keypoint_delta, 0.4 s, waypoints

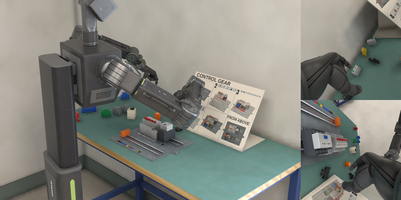R 144 832 2095, 21 85 49, -92 0 40, 21, tips 13 16 104, 12 63 105, 6 36 62, -8 34 55, -18 33 50. L -4 824 2425, 0 100 0, -94 0 -33, 34, tips 13 -7 104, 13 -71 106, 5 -36 62, -9 -34 55, -18 -33 50. Base. Camera 973, 0 35 94, 100 1 0

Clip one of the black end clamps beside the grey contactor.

R532619504430469570415469523t500500500i500500500m500500500r500500500l501500500 L500500500496500499504500502t500500500i500500500m500500500l499500499 B500500500
